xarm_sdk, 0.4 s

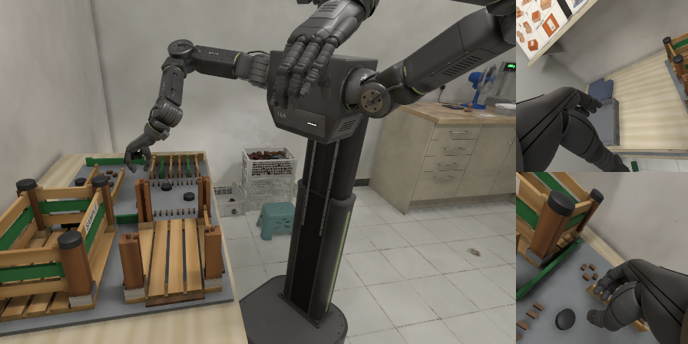R 475 -334 157, 0 1 -100, 85 -53 0, 21, tips 12 22 105, 20 56 105, 5 56 105, -9 33 56, -18 32 50. L 490 288 499, 0 0 -100, -100 0 0, 81, tips 13 10 103, 18 -89 104, 3 -90 105, -11 -90 102, -24 -88 86. Base. Camera 813 531 570, -65 -64 -42, -72 69 7
right.set_servo_cartesian([475.1, -334.5, 156.8, 180.0, -0.5, 58.2])
right.set_gripper_position(220)
right.move_thumb(12.4, 22.1, 104.5)
right.move_index(20.4, 55.6, 105.2)
right.move_middle(5.2, 55.6, 104.8)
right.move_ring(-8.6, 33.4, 55.8)
right.move_little(-18.2, 32.4, 50.2)
left.set_servo_cartesian([490.3, 287.6, 499.5, 179.9, -0.1, -90.0])
left.set_gripper_position(850)
left.move_thumb(12.6, 10.3, 103.3)
left.move_index(17.7, -89.0, 104.3)
left.move_middle(3.4, -89.5, 105.2)
left.move_ring(-10.6, -90.1, 102.1)
left.move_little(-23.7, -87.9, 85.7)
base.move(0.0, 0.0, 0.0)

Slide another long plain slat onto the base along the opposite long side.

right.set_servo_cartesian([485.7, -441.4, 109.2, 179.9, -0.2, 59.1])
right.set_gripper_position(221)
right.move_thumb(12.4, 22.2, 104.5)
right.move_middle(5.1, 54.8, 104.9)
right.move_little(-18.0, 32.4, 50.3)
left.set_servo_cartesian([490.5, 287.3, 499.6, 179.9, 0.0, -90.0])
base.move(0.1, -0.1, 0.0)
